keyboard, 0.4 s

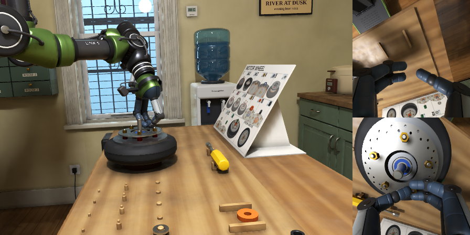R -83 180 816, 0 100 1, -61 -1 79, 0, tips 0 -8 127, 12 5 129, -12 5 129. L -138 116 1152, 0 100 0, 42 0 91, 16, tips 0 17 129, 12 -16 131, -12 -16 131. Base. Camera 284, -1 18 98, 100 4 0

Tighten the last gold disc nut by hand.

R> a1 r1 e19
